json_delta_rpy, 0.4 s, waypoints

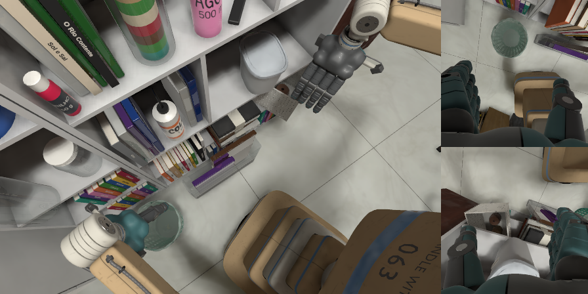R 366 -499 196, 0 0 -100, 0 100 0, 156, tips 0 -96 181, 43 93 184, 14 93 184, -14 93 184, -43 93 184. L 526 242 136, -3 0 -100, 0 -100 0, 156, tips 0 97 180, 43 -93 183, 14 -93 183, -14 -93 183, -43 -93 183. Camera 360 61 863, 19 -24 -95, -79 -61 -1

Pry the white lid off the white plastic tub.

{"right": {"position": {"x": 0.4, "y": 0.3, "z": -13.7}, "rotation": {"roll": 0.0, "pitch": -0.1, "yaw": 0.0}}, "left": {"position": {"x": -1.7, "y": -0.7, "z": -18.1}, "rotation": {"roll": 0.1, "pitch": 0.3, "yaw": 0.0}}}
